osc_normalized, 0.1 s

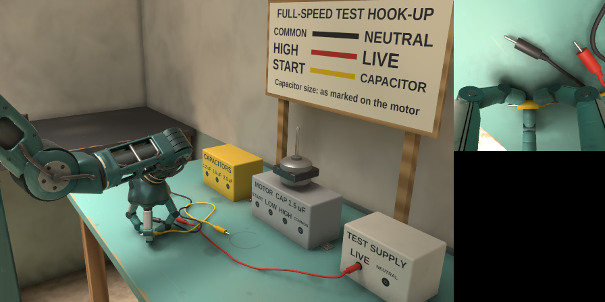R -61 404 839, 0 0 -100, 86 50 0, 14, tips 0 -15 135, 13 8 135, -14 8 136. Base. Camera 761 88 1341, -80 51 -32, 54 84 0

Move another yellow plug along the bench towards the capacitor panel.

[0.000, 0.000, 0.023, 0.000, 0.000, 0.000, 1.00, 0.000, 0.000, 0.000, 0.000, 0.000, 0.000, 0.000, 0.000, 0.000, 0.000, 0.000, 0.000]
